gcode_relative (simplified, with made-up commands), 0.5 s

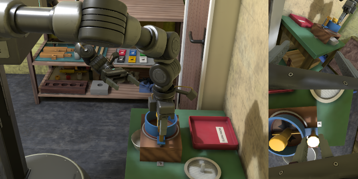R 580 -242 136, 0 0 -100, 16 -99 0, 27. L 443 146 61, 67 -74 -9, -71 -67 22, 110. Camera 525 -1077 793, -3 85 -52, 100 4 0

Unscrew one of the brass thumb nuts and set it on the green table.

T1 G91 G1 X0.0 Y0.1 Z0.3 A0.0 B0.0 C59.9 S0.0
